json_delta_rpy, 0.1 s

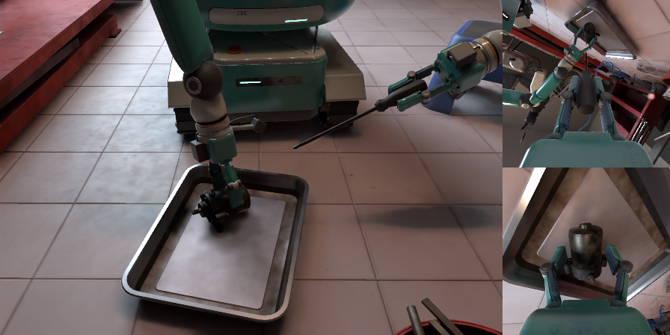R 556 -117 49, 20 14 -97, 88 40 24, 68. L 543 206 245, 8 -90 -43, 89 26 -38, 22. Camera 1184 -122 566, -81 7 -58, 9 100 0

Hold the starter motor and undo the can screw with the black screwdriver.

{"right": {"position": {"x": -1.9, "y": -2.2, "z": 10.4}, "rotation": {"roll": -0.6, "pitch": 0.4, "yaw": 0.0}, "grip": 1.00}, "left": {"grip": 0.00}}
